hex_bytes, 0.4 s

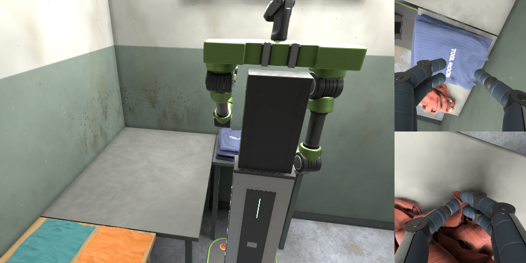R 592 918 1387, 3 98 21, -97 7 -21, 1, tips 0 -9 147, 12 9 148, -12 9 147. L 217 578 1613, -1 100 -5, -8 5 100, 40, tips 0 29 145, 12 -28 146, -12 -28 146. Base. Camera 1760, 1 46 89, 100 -2 0

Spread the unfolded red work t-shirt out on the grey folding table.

8207EE7487FE7E6802FFF8008E97868007647B180075C7B4800800800800800800AEA800800800800800800800800800800800800
